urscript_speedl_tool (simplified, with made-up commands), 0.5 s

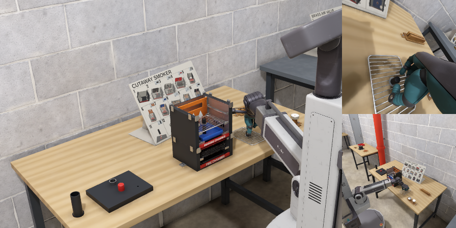R 305 940 1814, 0 100 -3, 12 3 99, 11, tips 18 26 104, 18 69 106, 6 36 86, -9 32 78, -18 32 70. Base. Camera 959, -2 41 91, 100 6 0

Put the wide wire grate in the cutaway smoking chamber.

speedl(in_tool([0.001, 0.000, 0.018, 0.00, 0.00, 0.00]), a=5)
rq_move(250)
set_thumb([0.000, 0.008, 0.000])
set_index([0.002, -0.015, -0.003])
set_middle([0.000, 0.000, 0.000])
set_ring([0.000, 0.000, 0.000])
set_little([0.000, 0.000, 0.000])
set_base([0.000, 0.000, 0.000])
